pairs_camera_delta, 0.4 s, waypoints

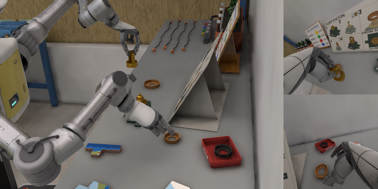R 73 115 1205, 50 52 69, 63 33 -70, 48, tips 11 7 134, 17 95 136, 7 47 80, -11 43 71. L -47 -186 1509, 7 89 46, -92 23 -31, 9, tips 17 -38 134, 27 -63 135, 7 -63 135, -11 -47 60. Base. Camera 1557, -7 -88 -46

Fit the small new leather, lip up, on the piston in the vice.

R: position x=+33 y=+25 z=+42 grip=-1 thumb thumb_x=+0 thumb_y=+0 thumb_z=+0 index index_x=+0 index_y=+0 index_z=+0 middle middle_x=+0 middle_y=+0 middle_z=+0 ring ring_x=+0 ring_y=+0 ring_z=+0 | L: position x=+0 y=-1 z=+0 grip=-9 thumb thumb_x=-2 thumb_y=-22 thumb_z=-8 index index_x=-3 index_y=+10 index_z=-3 middle middle_x=-1 middle_y=+11 middle_z=-5 ring ring_x=+0 ring_y=+0 ring_z=+0 | base forward=+0 left=+0 turn_left=+0.0
